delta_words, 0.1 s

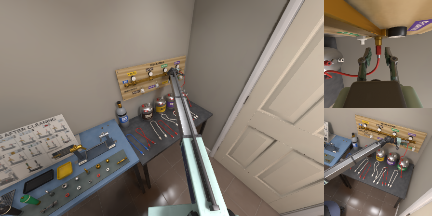R 191 440 1226, 43 28 86, 23 -95 20, 36. Head -4 38. Camera 865, 0 62 79, 100 0 0

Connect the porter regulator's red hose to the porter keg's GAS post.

R right 11 up 6 near 42 tipnear 1 ccw 3 tipleft 4 E499500
